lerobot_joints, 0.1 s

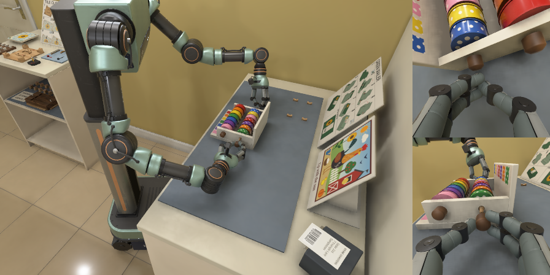R joints -4 29 77 116 -69 -14, 478 -235 50, 44 89 -16, 90 -44 0, 12, tips 0 -15 145, 12 14 146, -12 15 147. L joints 41 -8 52 26 -90 -43, 616 36 49, -1 -54 -84, -66 64 -40, 0, tips 0 5 145, 12 -4 146, -12 -5 146. Torso joints 812. Base. Camera 345 -1027 782, 1 76 -66, 100 -2 0
{"right_j1.pos": -4.0, "right_j2.pos": 28.8, "right_j3.pos": 76.5, "right_j4.pos": 116.3, "right_j5.pos": -68.9, "right_j6.pos": -13.6, "right_grip.pos": 10, "right_thumb_x.pos": 0.0, "right_thumb_y.pos": -14.7, "right_thumb_z.pos": 145.0, "right_index_x.pos": 11.5, "right_index_y.pos": 13.7, "right_index_z.pos": 146.3, "right_middle_x.pos": -11.5, "right_middle_y.pos": 15.2, "right_middle_z.pos": 146.6, "left_j1.pos": 40.8, "left_j2.pos": -8.0, "left_j3.pos": 52.1, "left_j4.pos": 26.4, "left_j5.pos": -90.5, "left_j6.pos": -43.1, "left_grip.pos": 0, "left_thumb_x.pos": 0.0, "left_thumb_y.pos": 4.6, "left_thumb_z.pos": 145.0, "left_index_x.pos": 11.5, "left_index_y.pos": -3.6, "left_index_z.pos": 146.1, "left_middle_x.pos": -11.5, "left_middle_y.pos": -4.7, "left_middle_z.pos": 146.4, "t1.pos": 812.0, "forward.pos": 0.0, "left.pos": 0.0, "turn_left.pos": 0.0}

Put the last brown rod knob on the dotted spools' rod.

{"right_j1.pos": -4.1, "right_j2.pos": 28.7, "right_j3.pos": 76.7, "right_j4.pos": 116.2, "right_j5.pos": -68.7, "right_j6.pos": -13.4, "right_grip.pos": 0, "right_thumb_x.pos": 0.0, "right_thumb_y.pos": -4.4, "right_thumb_z.pos": 140.9, "right_index_x.pos": 11.5, "right_index_y.pos": 6.8, "right_index_z.pos": 144.0, "right_middle_x.pos": -11.5, "right_middle_y.pos": 6.7, "right_middle_z.pos": 143.2, "left_j1.pos": 40.7, "left_j2.pos": -8.2, "left_j3.pos": 52.4, "left_j4.pos": 26.3, "left_j5.pos": -90.6, "left_j6.pos": -42.9, "left_grip.pos": 0, "left_thumb_x.pos": 0.0, "left_thumb_y.pos": 2.5, "left_thumb_z.pos": 144.2, "left_index_x.pos": 11.5, "left_index_y.pos": -1.5, "left_index_z.pos": 145.3, "left_middle_x.pos": -11.5, "left_middle_y.pos": -3.1, "left_middle_z.pos": 145.7, "t1.pos": 812.0, "forward.pos": 0.0, "left.pos": -0.1, "turn_left.pos": 0.0}
